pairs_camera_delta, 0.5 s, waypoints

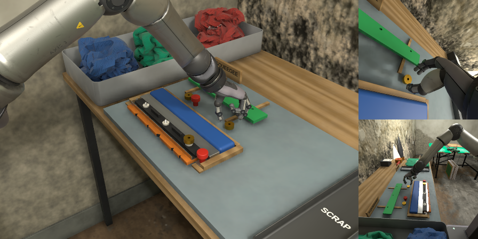R 131 -10 928, 3 82 57, 97 -15 17, 36, tips 13 15 104, 20 63 105, 5 64 105, -8 34 56. Base. Camera 582, -3 -82 -57

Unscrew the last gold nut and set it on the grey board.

position x=-92 y=+26 z=-72 rotation rx=+0.7 ry=+29.8 rz=+20.7 grip=-1 thumb thumb_x=+0 thumb_y=-1 thumb_z=+0 index index_x=+0 index_y=+0 index_z=+0 middle middle_x=+0 middle_y=+0 middle_z=+0 ring ring_x=+0 ring_y=+0 ring_z=-1 | base forward=+0 left=+0 turn_left=+0.0
